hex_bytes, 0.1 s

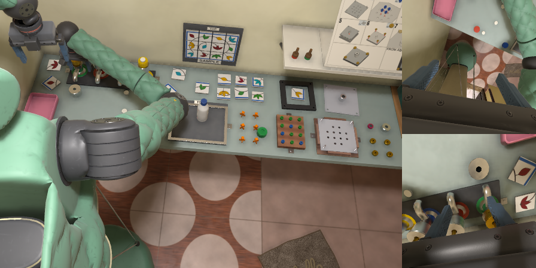R -448 1272 1004, 0 100 0, -100 0 7, 68. L -407 853 706, 0 100 0, 99 0 11, 110. Camera 2200, 5 88 48, 100 -6 0

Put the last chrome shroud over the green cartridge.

8938728A58008007FF6298007FF8008008007FF000
